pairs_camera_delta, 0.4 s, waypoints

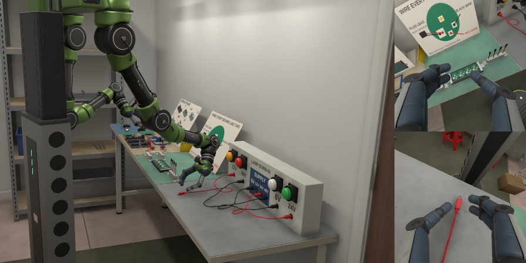R -53 245 1826, -70 68 -20, -64 -49 59, 31, tips 0 -24 145, 12 23 147, -12 23 147. L -279 -41 2123, 72 61 33, -6 52 -85, 35, tips 0 27 146, 12 -26 146, -12 -26 146. Base. Camera 692, 3 -97 -22

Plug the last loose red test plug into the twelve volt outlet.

R: position x=-9 y=+26 z=+0 rotation rx=-0.3 ry=+0.1 rz=-0.3 grip=-12 thumb thumb_x=+0 thumb_y=+6 thumb_z=-1 index index_x=+0 index_y=-7 index_z=-1 middle middle_x=+0 middle_y=-7 middle_z=-1 | L: position x=+0 y=+0 z=+0 grip=-1 thumb thumb_x=+0 thumb_y=+0 thumb_z=+0 index index_x=+0 index_y=+0 index_z=+0 middle middle_x=+0 middle_y=+0 middle_z=+0
